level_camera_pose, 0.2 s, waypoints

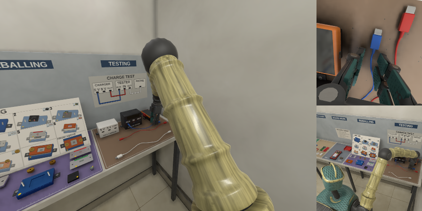R -33 452 821, -15 99 0, 47 7 -88, 29. Base. Camera 475, 0 36 93, 100 0 0
R492613455485599500547507412029 B500500500

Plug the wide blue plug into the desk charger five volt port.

R492613455486599500547507412028
